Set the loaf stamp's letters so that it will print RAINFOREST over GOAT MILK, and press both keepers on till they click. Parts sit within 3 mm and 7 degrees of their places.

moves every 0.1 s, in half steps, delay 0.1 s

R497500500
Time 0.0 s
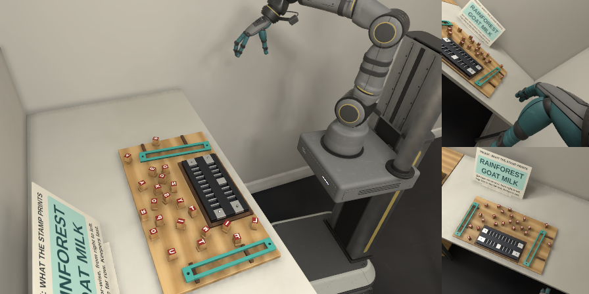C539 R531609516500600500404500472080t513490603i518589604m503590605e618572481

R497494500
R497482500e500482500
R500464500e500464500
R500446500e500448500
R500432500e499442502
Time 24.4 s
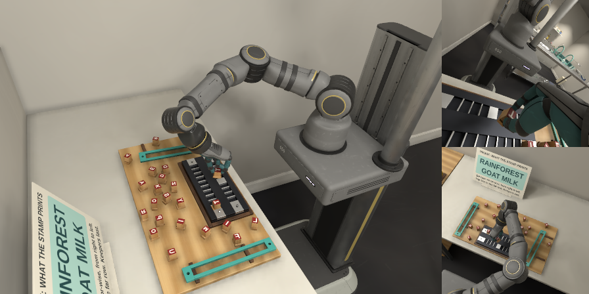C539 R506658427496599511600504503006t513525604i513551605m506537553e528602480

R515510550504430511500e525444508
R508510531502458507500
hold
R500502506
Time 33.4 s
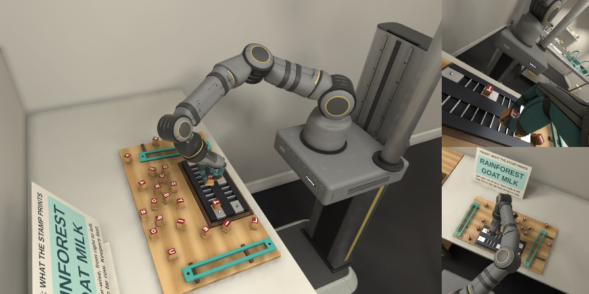C539 R499658421489599508597509523005t512527604i513552605m505538553e528595468

R483510541505458504500
hold
hold
hold
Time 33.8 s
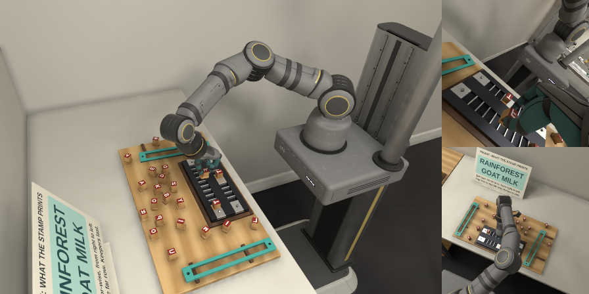C539 R497659426486599508591510540005t512527604i513552605m505538553e528595469

hold
R496514502504506493500
R492526503506512487500
R492534503506512487500
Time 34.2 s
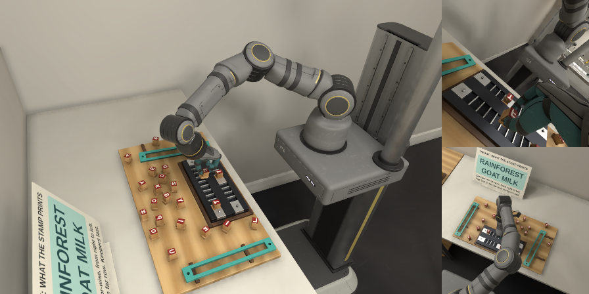C539 R497661426489599510592507538005t512527604i513552605m505538553e527596468

R495532503
R499526502501504496500
R500518500
R503512500
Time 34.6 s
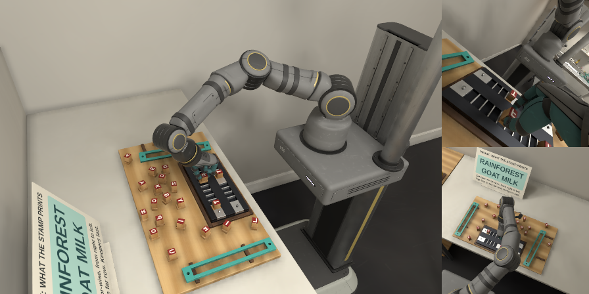C539 R496666427493599512594502535005t512527604i513552605m505538553e526600466

R504506498
R503506500495500493500
R499508502491500486500
R493510505486500480500
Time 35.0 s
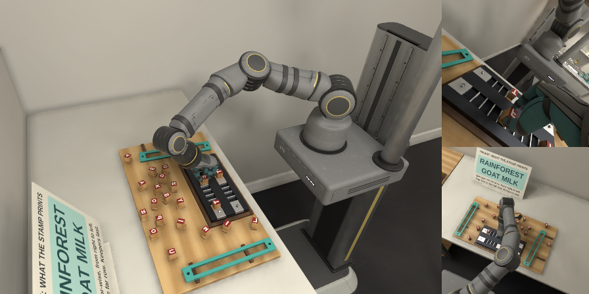C539 R496667426495599511594501535005t512527604i513552605m505538553e526601466

R491512508484500476500t501510498i501492498
R492510506487500481500t500503499i500497499
R495506503t500499500i500501500
Rt500499500i500501500
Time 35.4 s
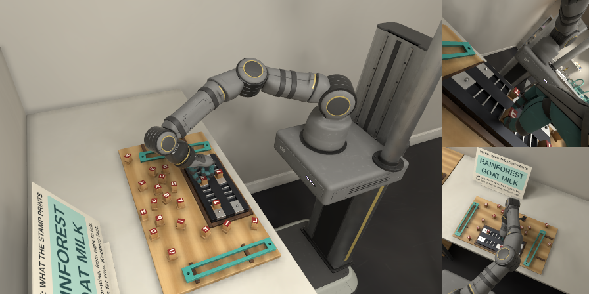C539 R495669427507600503593493535007t512526604i513553605m505538553e525606465

Rt500498500i500502500
Rt500498500i500502500
Rt500497500i500503500
Rt500497500m500500501
Rt500497500i500502500m500499505
Ri500502500m500499506
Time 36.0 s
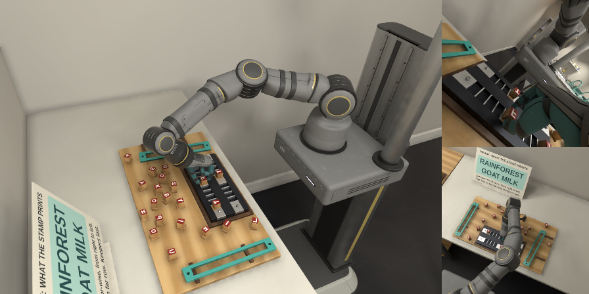C539 R495669427507600502593493535013t512522604i513557605m505537554e525606465

Rt501498500m500499506
R500498500m500500504
R500494500m500500502
R500476500m500500502
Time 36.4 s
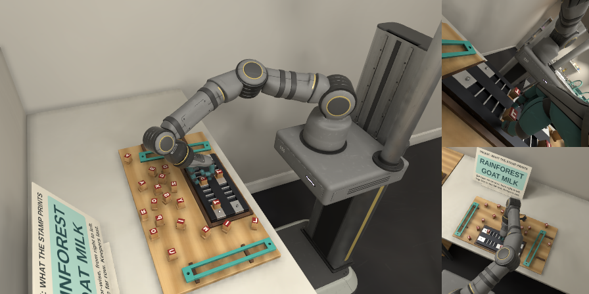C539 R495669427507600502593493535015t513520604i513559605m505536560e525606465

R497460500500502500500
R488452495500516500500e501494498
R477458487500536500500
R460472476500564503500
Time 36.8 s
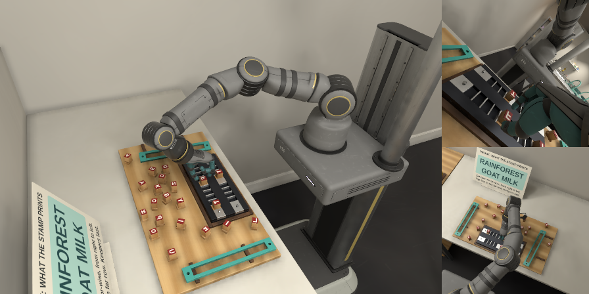C539 R495663426507600502595493531015t513520604i513559605m505536562e525605465

R444486467500586503500
R434494460500602503500
R431498458502608504500
R429500456502612504500
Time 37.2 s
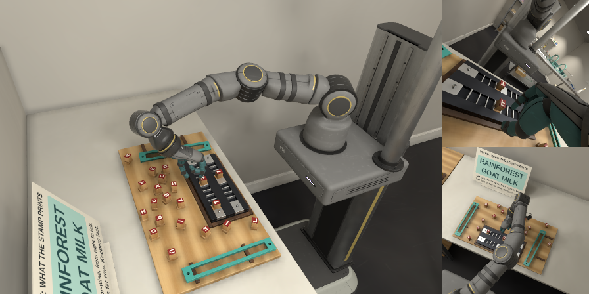C539 R486660421506600499599494486015t513520604i513559605m505536562e525609459

R429500456502612504500
R426500457502612504500
R426498457502612504500
R426498457502612504500
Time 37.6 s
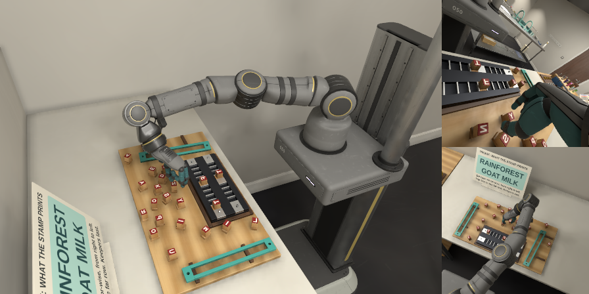C539 R475661414503600499573497432015t513520604i513559605m505536562e524611460

R428498458503610503500e503476545
R439506463503594503500e501482535
R453512472500572503500e502486528
R470512482500544503500e501494517
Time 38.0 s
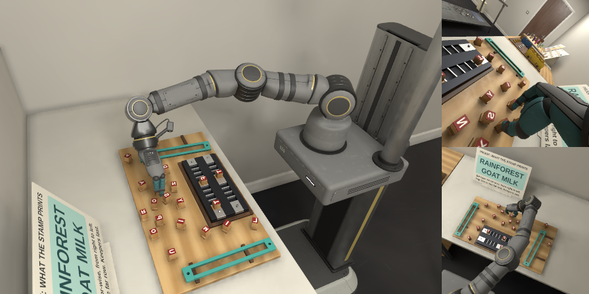C539 R464661408502600500525500403015t513520604i513559605m505536562e525608466

hold
hold
R498500499499504502500
R500500500
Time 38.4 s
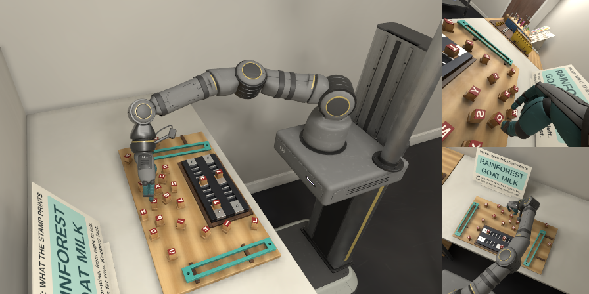C539 R462662406501600500511500401015t513520604i513559605m505536562e525607467

hold
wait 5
R501500498
hold
hold
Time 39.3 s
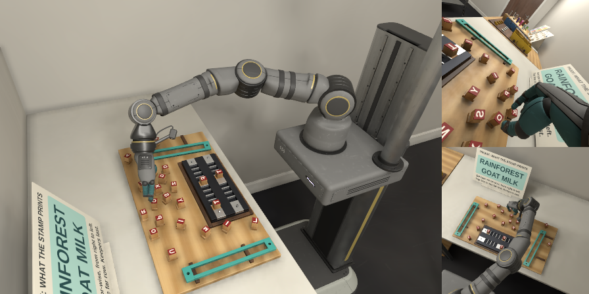C539 R462663406500600499510499401015t513520604i513559605m505536562e525607467

hold
R506516502502502501500
R507532504502504501500
R509544505
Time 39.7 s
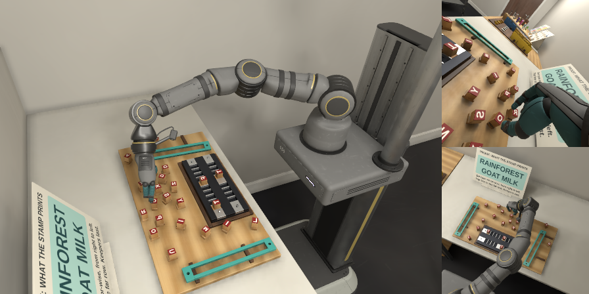C539 R462665406500600500510500400015t513520604i513559605m505536562e525607468

R505542504
R502532501500502500500
R500520500t500502500i500498500
Rt500504500i500496500
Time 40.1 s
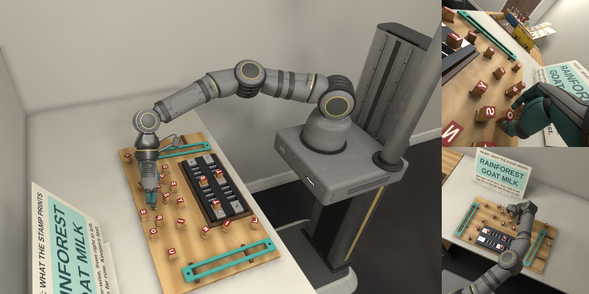C539 R463670406500600500508500400015t513520604i513559605m505536562e525609470

hold
Rt500504500i500496500
Rt500503500i500496500
Rt500503500i500496500
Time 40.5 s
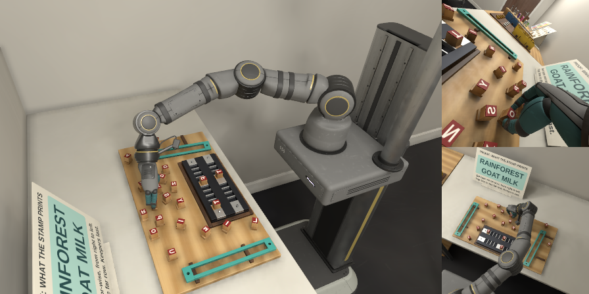C539 R463671406500600500508500400008t513524604i513554605m505536562e525609469

Rt500503500i500496500
Rt500502499i500498499
Rt500507498i501493498m500501499
Rt501512496i502489496m500500497
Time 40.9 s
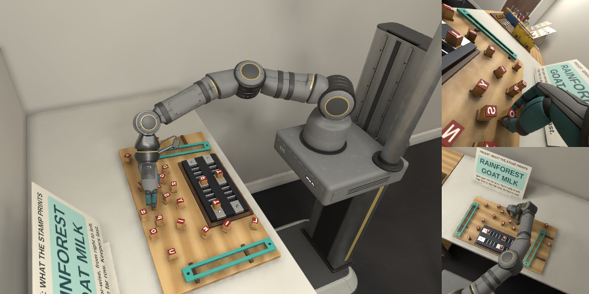C539 R463671406500600500508500400006t513525604i513552605m505536562e525609469

Ri502488496
Rt501512497i502488496m500500497
Rm500500497
hold
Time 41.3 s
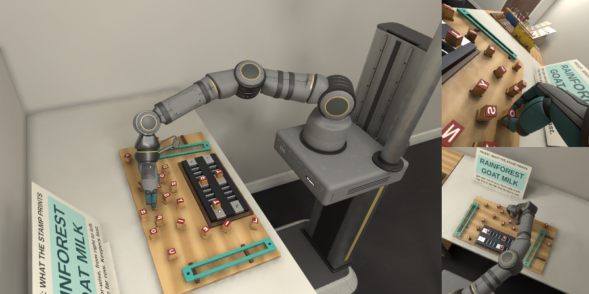C539 R463671406500600500508500400005t513526604i514552605m505537558e525609469

R502496501m500500497
R502486501
R500472500
R500454500t501512496m500500498
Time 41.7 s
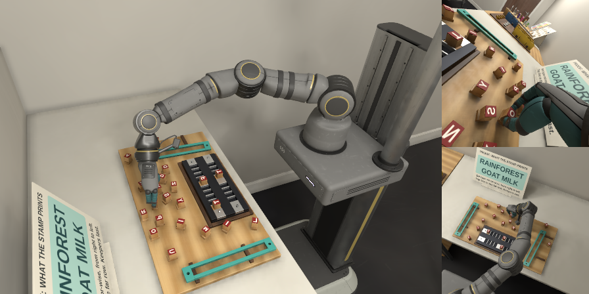C539 R463669406500600500508500400005t513526604i514552605m505537555e525608470

R503442503501502498500
R514438515501514498500
R532442531501530496500m500501499
R555458556502552494500
